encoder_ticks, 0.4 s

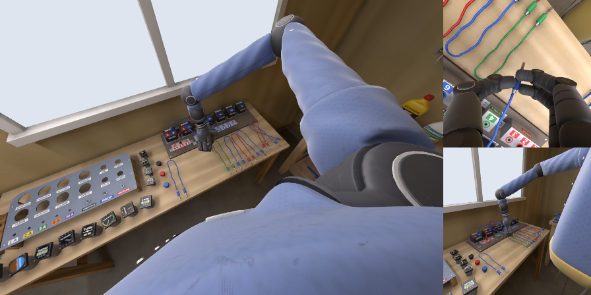R joints 90 29 -120 105 -70 2 29, 620 -167 82, -22 -10 -97, -70 71 8, 1, tips 0 -14 159, 15 6 159, -15 13 161. Torso joints 909. Base. Head -24 57. Camera 124 -33 862, 50 -22 -84, -40 -92 0
3068,2382,686,3245,1249,2076,2382,1,0,-14,159,15,6,159,-15,13,161,909,0,0,2048,1780,2692

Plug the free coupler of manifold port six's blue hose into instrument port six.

3137,2548,672,3351,1318,1958,2246,0,0,-5,153,15,6,159,-15,2,155,909,0,0,2048,1781,2691
